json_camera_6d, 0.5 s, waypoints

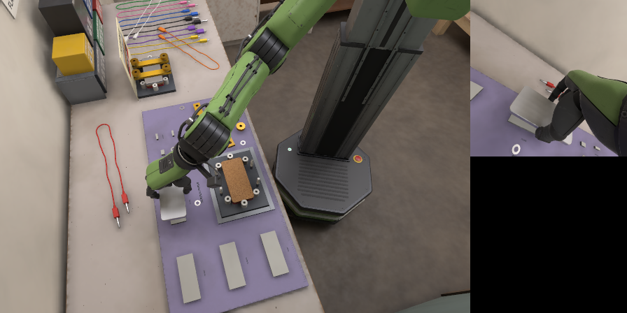R -154 87 685, -2 50 87, -98 16 -12, 36, tips 15 12 124, 15 80 125, 7 45 63, -10 43 56. Base. Camera 728, 1 -51 -86
{"arm": {"position": [-0.154, 0.087, 0.685], "rotation": [0.199, 0.853, -0.483, -0.980, 0.163, -0.116], "gripper": 0.036, "thumb": [0.015, 0.012, 0.124], "index": [0.015, 0.080, 0.125], "middle": [0.007, 0.045, 0.063], "ring": [-0.010, 0.043, 0.056]}, "base": [0.000, 0.000, 0.000]}

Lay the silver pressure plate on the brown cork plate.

{"arm": {"position": [-0.150, 0.081, 0.682], "rotation": [0.200, 0.849, -0.489, -0.980, 0.162, -0.120], "gripper": 0.020, "thumb": [0.016, 0.027, 0.123], "index": [0.016, 0.065, 0.124], "middle": [0.007, 0.045, 0.063], "ring": [-0.010, 0.043, 0.056]}, "base": [-0.082, -0.006, 0.158]}
